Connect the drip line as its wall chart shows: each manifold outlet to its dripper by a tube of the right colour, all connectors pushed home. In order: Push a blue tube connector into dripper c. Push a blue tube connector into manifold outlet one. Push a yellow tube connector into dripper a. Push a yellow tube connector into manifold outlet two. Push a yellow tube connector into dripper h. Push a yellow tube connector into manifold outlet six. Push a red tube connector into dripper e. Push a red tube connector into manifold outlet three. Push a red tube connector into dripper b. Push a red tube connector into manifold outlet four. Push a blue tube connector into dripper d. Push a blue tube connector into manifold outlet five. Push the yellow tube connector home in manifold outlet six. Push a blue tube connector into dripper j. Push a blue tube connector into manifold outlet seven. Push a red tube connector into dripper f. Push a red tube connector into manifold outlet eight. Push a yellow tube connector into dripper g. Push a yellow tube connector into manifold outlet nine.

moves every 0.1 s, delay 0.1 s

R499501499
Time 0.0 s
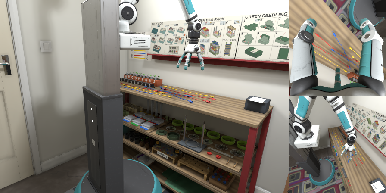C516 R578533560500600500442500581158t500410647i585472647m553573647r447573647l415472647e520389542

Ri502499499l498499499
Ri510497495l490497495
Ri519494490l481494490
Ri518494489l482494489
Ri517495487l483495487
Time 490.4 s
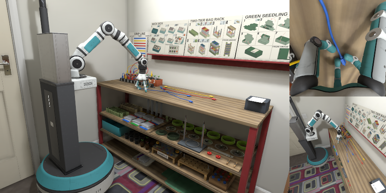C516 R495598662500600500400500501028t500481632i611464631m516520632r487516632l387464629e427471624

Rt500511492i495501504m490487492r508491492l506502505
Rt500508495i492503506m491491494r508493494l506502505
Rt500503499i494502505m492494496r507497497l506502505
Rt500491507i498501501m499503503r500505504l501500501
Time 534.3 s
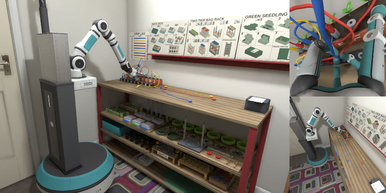C516 R480581727539554575475584453006t500490629i604466637m510506628r491506629l392465634e412466635

R499512498t500499502i498500501m497505503l506502505
R499513498i502499498l506502504
R500511498i504498497l503501502
R500510497i506498496r502505502
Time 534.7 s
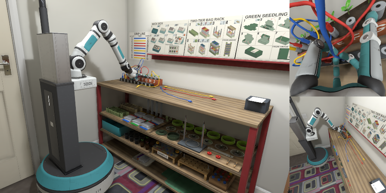C516 R479582727539554575475584453007t500488631i598468641m510504628r491505629l399467639e413467636

Rt500500501i507498495l501501501
Ri505499496m498507504r502506503l500501500
Ri505499496l498500499
Rl497499498
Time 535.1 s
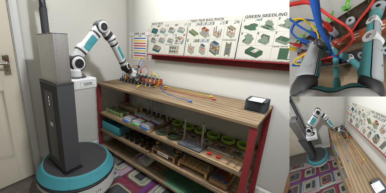C516 R480583727539554575475584453007t500487631i604466637m510504628r490504629l399467638e413467636

Rt500500501i505498496l497499497
Rl497499497
Ri504498496l496499497
Ri503499497m500506504r501506503l496499497
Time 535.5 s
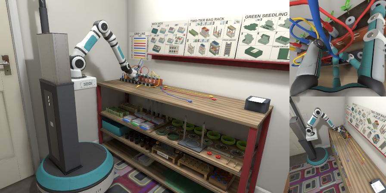C516 R480583727539554575475584453007t500486632i608465634m510504628r490504629l395466635e413467636

R500507498t500499500i503499497m500508504r500508504
R500505498t500493501i503499498m503513505r497513505l497499497
R500501498t500487501i506498495m506517505r495515504l496499496
R499499497t500487500i504499497m506516504r495515503l496499496
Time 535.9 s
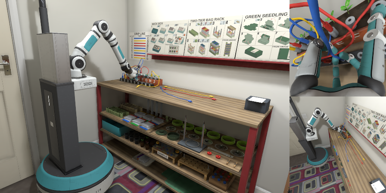C516 R480583727539554574474584452016t500482633i609464633m512509630r488507629l391464632e413467636

R500495498i503499497m506514502r495516502
R500496498m505513502r497510501
R501497498m503512502r499504501l499500500
R500497498
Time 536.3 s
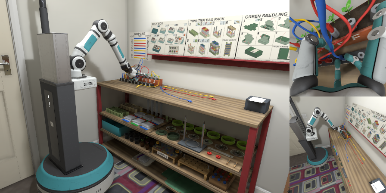C516 R479581727539554574475584452042t500471633i612463630m518522631r483524633l388464629e412466635

R500497496m501508502
R499497495
R497496491m500503502
R494495487m500498501
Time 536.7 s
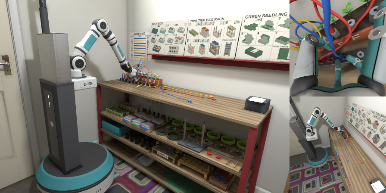C516 R479580725539554574474584452046t500471633i612463629m518530633r483524633l387464629e411464633

R490492482m499495500
R485490477m499494499
R480488472
R475487468m499498499
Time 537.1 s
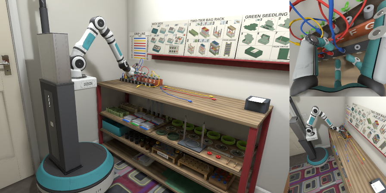C516 R473576717539554574474584452043t500471633i613463629m518525633r483524633l387464629e405459626

R473485466
R473485465500500502500
R479486467500500505500
R487487470500500509500
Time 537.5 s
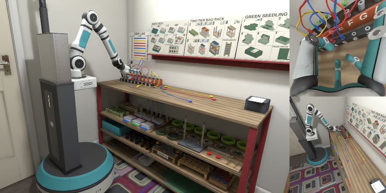C516 R460569703539555574473584453043t500471633i613463629m517524633r483524633l387464629e393451614

R498490473500500512500
R508493476499501514500
R514496477497503515500t500501500m499499500r500499500
R518498477494504514500
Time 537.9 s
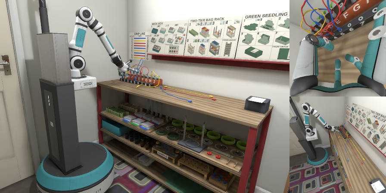C516 R460565692529561574457577453042t500471633i613463629m517524633r483524633l387464629e389449607

R519500477491505513500
R520502477489506511500
R520503478488507510500
R520505479487507508500
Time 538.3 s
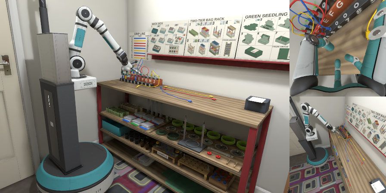C516 R467566682522575563440561448041t500472633i613463629m516523633r483523633l387464629e391449606

R519507480486508506500
R518508481485509504500
R516509484484509502500
R513510487484508500500
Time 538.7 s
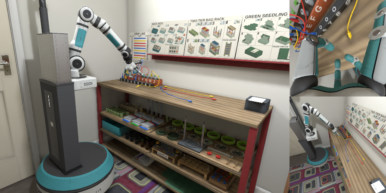C516 R475569674521588543429544445041t500472633i613463629m516523633r483523633l387464629e394450608

R509509490488506499500
R506506494492504499500
R502504496
hold
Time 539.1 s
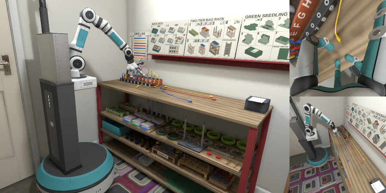C516 R479571670524593527425536445041t500472633i613463629m516523633r483523633l387464629e396451610

hold
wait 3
R500502498
hold
hold
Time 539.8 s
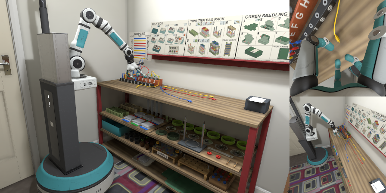C516 R479572670524593527425536445041t500472633i613463629m516523633r483523633l387464629e396451610

hold
R502505500
R505509503499500500500
R509515507499499500500
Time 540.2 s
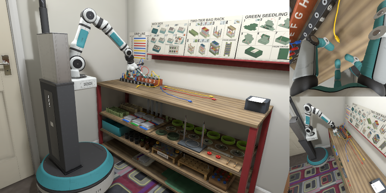C516 R479574671524593526425535444041t500472633i613463629m516523633r483523633l387464629e398452611

R512520509499498500500
R514523511
R513522511499499500500
R510517508499499500500
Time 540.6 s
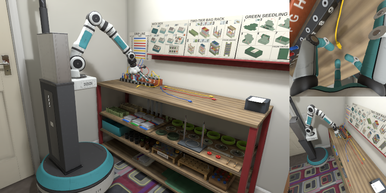C516 R485583676523594525426534442041t500472633i613463629m516523633r483523633l387464629e407457618

R506511504
R503506501
hold
hold
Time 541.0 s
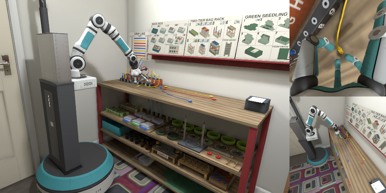C516 R487586678523594525426534442041t500472633i613463629m516523633r483523633l387464629e410458620

hold
R503503500
R505507502
R507512504
R508514506
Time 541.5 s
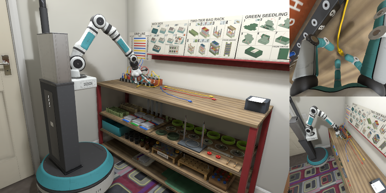C516 R489588679523594525426534442041t500472633i613463629m516523633r483523633l387464629e412460621

R507514505
R504512503
R502507501
R501504499
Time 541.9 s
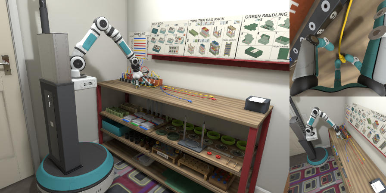C516 R491593681523594525426534442041t500472633i613463629m516523633r483523633l387464629e416463624

hold
hold
Rt500502500m499499500r501499500
Rt500505500m497496500r503496500
Rt500505500r503496500
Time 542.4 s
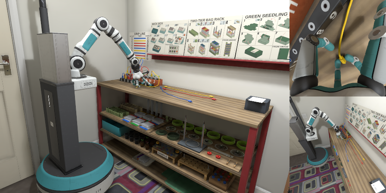C516 R491593681523594525426534442040t500472633i613463629m516523633r483523633l387464629e416463624

Rt500504500m497496500r503496500
Rt500504500m499498500r503496500
Rt500504500m500501500r504496500
Rt500500499m498499499r502499498
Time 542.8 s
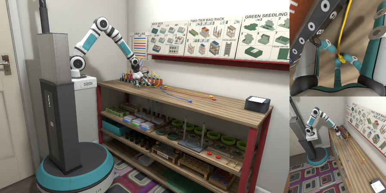C516 R491593681523594525426534442029t500479633i613463629m514518633r486518634l387464629e416463624

Rt500503497i496502504m496495497r503497496l503501502
Rt500506494i494502505m494492494r505494493l506502505
Rt500507494i494502505m494493494r506494494l506502505
Rt500506496i494502505m493494495r507494495l506502505
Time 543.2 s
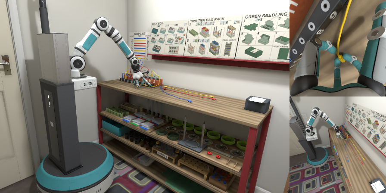C516 R491593681523594525426534442020t500484628i608465633m513514630r487514630l391465633e416463624

Rt500504499i494502505r506496497l506502505
Ri494502505m494496498r506497498l506502504
Rt500502501i494502504l506502504
Rt500501501i495502503m494497498r506498498l507502504
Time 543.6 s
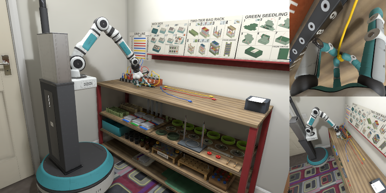C516 R491593681523594525426534442015t500487627i602467639m513512630r487511630l399467639e416463624

Rt500493506i509497493m498503502r501504503l488496491
Rt500492506m498504502r501505503
Rt500492505i510497492m497504502r501506503l488496490
Rt500498502i506498495m496503501r503505502
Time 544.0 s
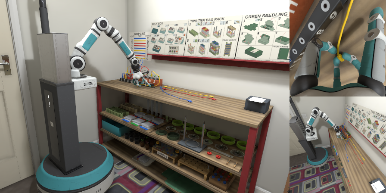C516 R491593681523594525426534442023t500481633i608465634m513515633r486514633l390465632e416463624

R500499498t500501499
R499495497t500503498m496500499r505502499
R498487496i503499497
R498480496i503499497m496499498r505500498
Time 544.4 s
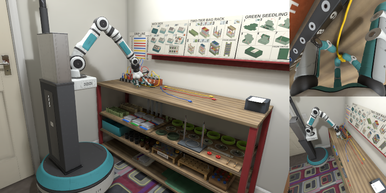C516 R490591681523594525426534442026t500481633i611464631m512517635r487518635l388464629e414462623

R499475496m496498498r505499498
R498474495m496498497r506498497
R499480496m495498497
R499487497m495498497r506497496
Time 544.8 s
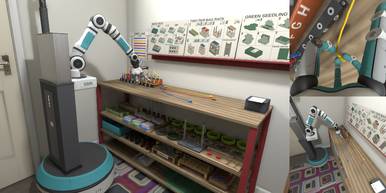C516 R489580680524594525426534442025t500481633i611464631m513517634r487517634l387464629e409458619

R500494498m495498497r506497496
Rm494497497r507497496
Rr507497496
Rm494498497
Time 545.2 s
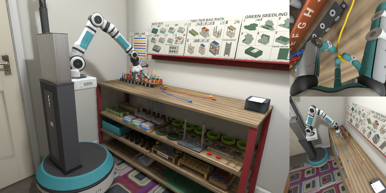C516 R489578679523594525426534442024t500481633i611464631m513516633r488516633l387464629e408457619

Rm493498497r507497496
R499497499502499500500
R497491500506497500500m493498497
R493480502510495499500m493498496r508497495
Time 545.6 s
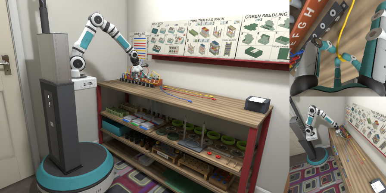C516 R489577680523593527427535442023t500481633i611464631m512515633r488516633l387464629e407456617

R489471504514494498500
R486464507517493496500m492498496
R485461509519492493500
R485462512519492491500t500501500r509497496
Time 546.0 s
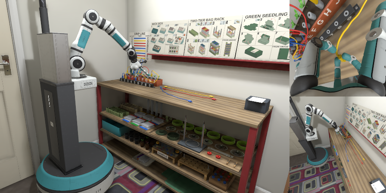C516 R484563684525584549435552444023t500481633i612464630m512515633r488515633l387464629e396451609

R486465515518493490500
R490474520517493490500m491499496r509497495
R495484525515493490500r509497495
R500498528513494490500
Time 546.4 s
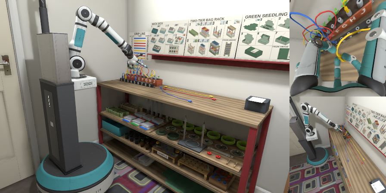C516 R479549693530564571450574454022t500482633i612464630m512515633r488515633l387464629e390449606

R505511529512496490500
R510521529510498490500
R512529527508501489500m490499497r510498496
R513534525505503488500
